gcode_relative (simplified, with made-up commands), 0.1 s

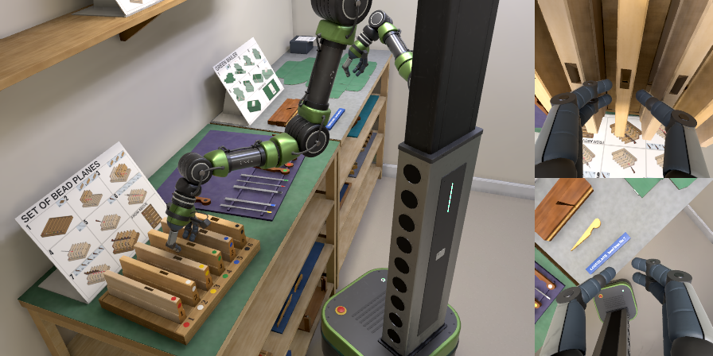R 503 -269 219, 34 -6 -94, -18 -98 0, 22, tips 0 -20 146, 12 19 147, -12 19 147. L 164 749 110, 21 2 -98, -40 91 -7, 32, tips 0 25 145, 12 -24 146, -12 -24 146. Base. Camera -811 1113 972, 69 -47 -55, -61 -79 -8

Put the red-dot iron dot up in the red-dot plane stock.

T1 G91 G1 X0.0 Y0.0 Z0.0 A0.0 B0.0 C0.0 S22.2
T2 G91 G1 X0.3 Y-0.4 Z9.0 A0.0 B0.0 C0.0 S32.6
